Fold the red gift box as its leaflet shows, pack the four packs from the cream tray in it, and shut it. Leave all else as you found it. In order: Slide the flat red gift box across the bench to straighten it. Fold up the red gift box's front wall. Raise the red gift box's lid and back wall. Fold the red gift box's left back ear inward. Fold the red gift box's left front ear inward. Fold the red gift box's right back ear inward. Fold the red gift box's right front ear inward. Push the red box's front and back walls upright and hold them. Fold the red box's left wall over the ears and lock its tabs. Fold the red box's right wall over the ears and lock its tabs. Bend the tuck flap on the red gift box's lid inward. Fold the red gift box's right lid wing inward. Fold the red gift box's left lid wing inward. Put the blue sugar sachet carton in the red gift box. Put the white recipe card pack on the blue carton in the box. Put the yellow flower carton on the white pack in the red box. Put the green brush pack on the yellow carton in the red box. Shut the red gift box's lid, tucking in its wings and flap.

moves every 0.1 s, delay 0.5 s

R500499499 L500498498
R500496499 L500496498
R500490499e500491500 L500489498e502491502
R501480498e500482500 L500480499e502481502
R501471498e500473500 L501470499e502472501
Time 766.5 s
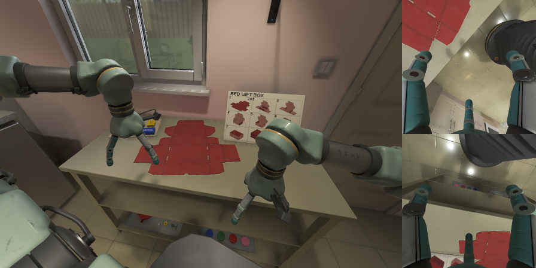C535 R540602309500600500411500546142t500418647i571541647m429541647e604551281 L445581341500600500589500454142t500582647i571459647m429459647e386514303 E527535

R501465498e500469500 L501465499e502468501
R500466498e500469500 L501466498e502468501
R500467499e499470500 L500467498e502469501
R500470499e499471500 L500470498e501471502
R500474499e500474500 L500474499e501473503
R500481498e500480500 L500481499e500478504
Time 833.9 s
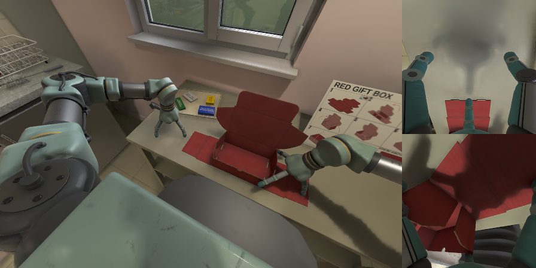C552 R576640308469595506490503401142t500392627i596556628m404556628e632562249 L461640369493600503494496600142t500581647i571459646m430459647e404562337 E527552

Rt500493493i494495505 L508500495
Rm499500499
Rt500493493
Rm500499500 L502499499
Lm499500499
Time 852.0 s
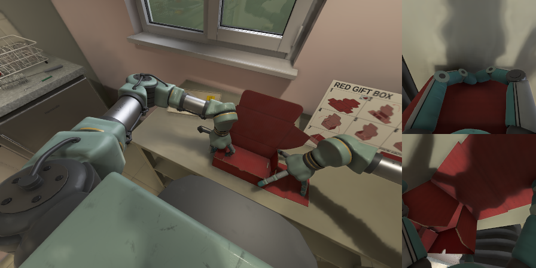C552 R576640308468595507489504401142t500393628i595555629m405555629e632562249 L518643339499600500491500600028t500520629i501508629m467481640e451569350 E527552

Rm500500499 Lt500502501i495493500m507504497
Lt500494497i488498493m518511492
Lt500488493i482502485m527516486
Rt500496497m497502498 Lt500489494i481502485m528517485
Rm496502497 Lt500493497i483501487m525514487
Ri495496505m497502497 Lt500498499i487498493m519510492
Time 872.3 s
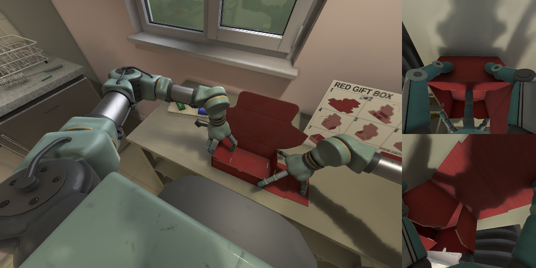C552 R576640308469595506490503401142t500392628i596555628m404556628e632562249 L521631338512599494492507599067t500540641i534480641m461477647e446562351 E527552

L498504500500500501500t500499499i495503499
L499503500t500502504
Lt500504505i495502500
Rm499500499 Li495502500
L500500499i495502500
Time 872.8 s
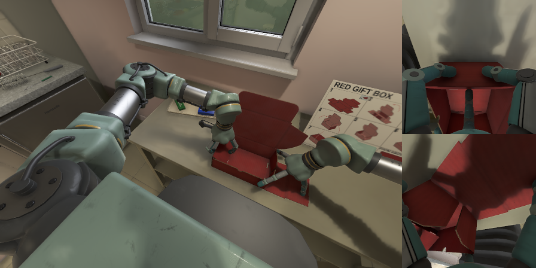C552 R576640308469595506490503401142t500392628i596555628m404555628e632562249 L520634338501600500492500600059t500535636i528484633m461478647e453561352 E527552

Li495502499
Li495503499
Li495503499
Li495502500
Rm499501499 L499500500i494502500
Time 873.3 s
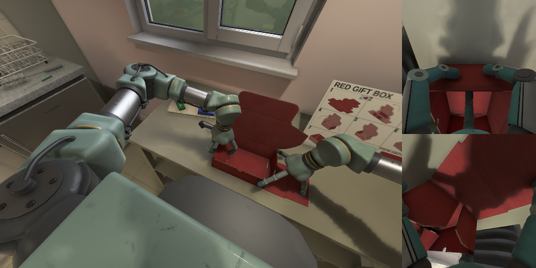C552 R576640308469595506490503401142t500392628i596555628m404555628e632562249 L520635338500600500492500600057t500538640i523487633m460478647e453561352 E527552

Li494502499
Li493502499
Li493502499m501500500
Li493502499
Li493502498
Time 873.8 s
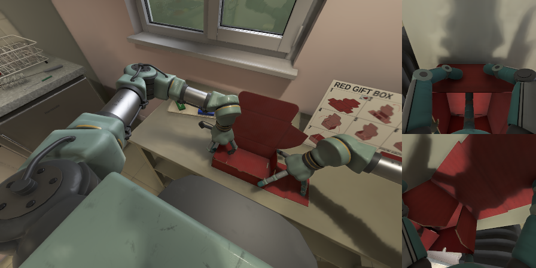C552 R576640308468595506490503401142t500392628i596555628m404555628e632562249 L520635338500600500492500600054t500538640i519490634m460478647e453561352 E527552

Rm501499501 Li492503498
hold
Li492502498
Li491502498
hold
Rt500497498 Li491502497m501499500
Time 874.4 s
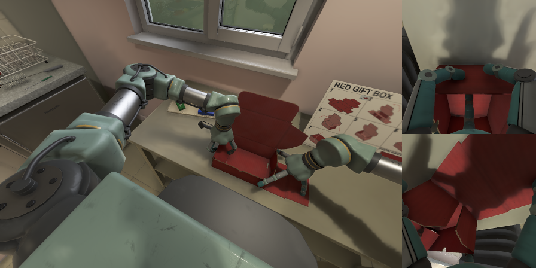C552 R576640308469595506490503401142t500392628i596555628m404556628e632562249 L519635338500600500492500600052t500538640i515493635m459477647e452561351 E527552

L502500499i490502497
Rt500497498 Lt500495498i490502493m509504498
Lm509504499
Lt500495498i491501494m508504499
Rt500499499
Rt500500499 Lt500499499
hold
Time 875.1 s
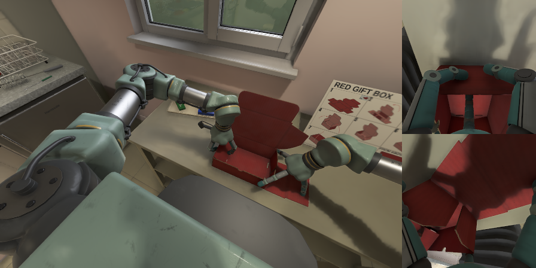C552 R576640308469595506490503401142t500390627i596555628m404555628e632562249 L519635338500600500492500600047t500537640i512497635m460478647e452561351 E527552

hold
Rt500499499i492494507 Lm504502499
Lt500499499i491501495
hold
Lt500499499i490501496
hold
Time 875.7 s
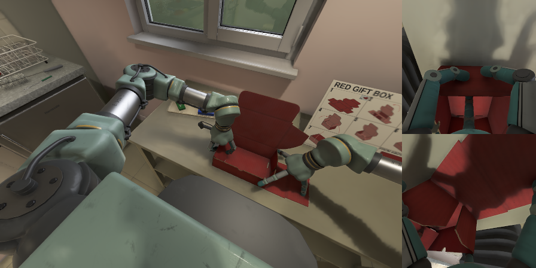C552 R576640308468595506489503401142t500392627i596555628m404555628e632562249 L519636338500600500492500600039t500532637i511499633m465480646e452562351 E527552

Lt500499499m504501500
Ri493495506 Lt500499499m504502499
Lt500499498i490500495m504502498
hold
hold
Ri494495506
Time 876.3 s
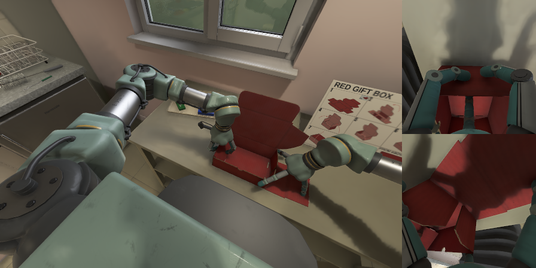C552 R576640308469595506489503401142t500391627i595555629m404555629e632562249 L519636338500600500492500600037t500531636i510500634m466481646e452562351 E527552

Lm503501499
Li490500495
Lt500499499
Ri494495506
Lm503501498
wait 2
Ri493496506
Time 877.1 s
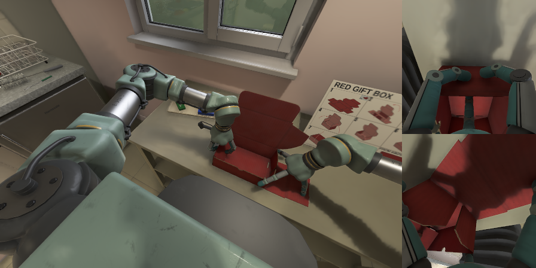C552 R576640308469595507489503401142t500391627i596555629m404555629e632562249 L519636338500600500492500600033t500529633i509501634m469482643e452562351 E527552

Li490500495
hold
hold
hold
Ri494496506
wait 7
Ri493495507
hold
hold
hold
L502501500
L501503500
L500506500
L500508500
L499509500
L499509500
L498508500
L498507500i494498499
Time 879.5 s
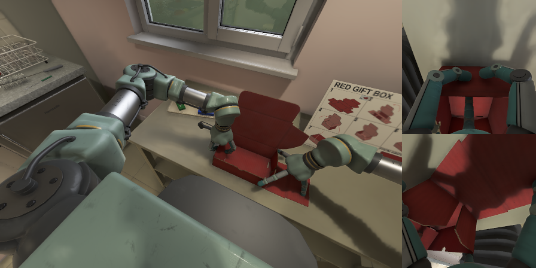C552 R576640308468595507489503401142t500391627i596555628m404555629e632562249 L519636338500600500492500600032t500529633i508501633m470483643e452562351 E527552

hold
hold
Lt500499499i495498498m503502499
Lt500498499i494498498m505503499
Li494499497m506504498
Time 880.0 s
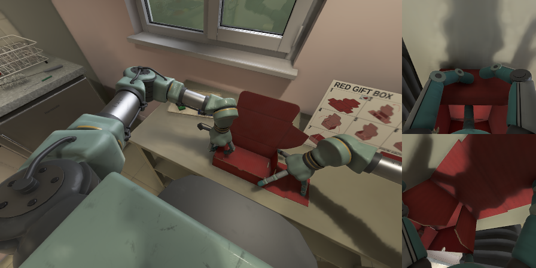C552 R576640309468595507489503401142t500391627i596555628m404555629e632562249 L518639339500600500492500600030t500529633i504503630m470482642e451564351 E527552

Lt500498499i493499497m507504498
Lt500498499m508505498
Lt500494498i489501496m511506492
Lt500494497i489501495m512507491
Lt500494498i489501494m512507491
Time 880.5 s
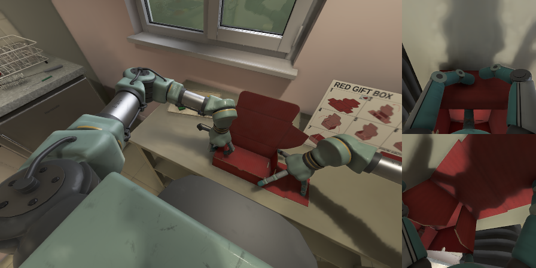C552 R576640309468595507489503401142t500391627i596555629m404555629e632562249 L518639339500600500492500600029t500528632i502504630m470482642e451564351 E527552

Lt500496499i489500494m513507491
Lt500496499i489500493m514507490
Lt500496499m514507490
Lt500501501i494497498m507503495
Lt500504502i497495501m502501498
